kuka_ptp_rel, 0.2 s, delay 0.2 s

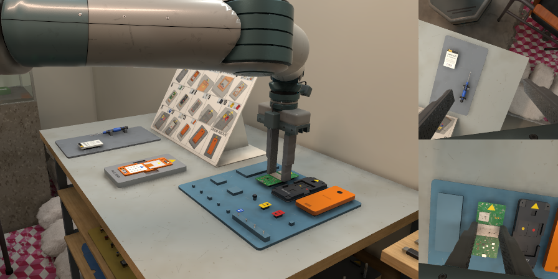R joints 89 62 -104 78 -87 76 -138, 623 -549 28, 0 0 -100, -45 -89 0, 40. L joints 110 34 -98 97 106 -91 63, 612 166 259, 0 0 -100, 0 100 0, 128. Torso joints 717. Base. Camera -183 -811 402, 82 47 -33, 50 -87 0

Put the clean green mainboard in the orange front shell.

R: PTP_REL {A1 2.98, A2 0.42, A3 -0.70, A4 6.81, A5 0.00, A6 1.80, A7 6.27}
R: GRIP(36.9)
L: PTP_REL {A1 0.44, A2 -0.11, A3 -0.22, A4 -0.27, A5 0.39, A6 -0.05, A7 -0.21}
SET_torso({t1 -3.4})
